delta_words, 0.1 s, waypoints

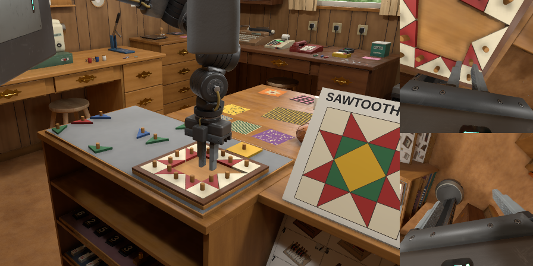R 4 16 221, 0 100 0, 3 0 -100, 110. L 21 438 884, 0 100 0, 82 0 -58, 23. Base. Camera 1318, 0 37 93, 100 0 0

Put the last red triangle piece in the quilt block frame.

R away 1 L left 50 away 60 cw 1 open 12 B500500500
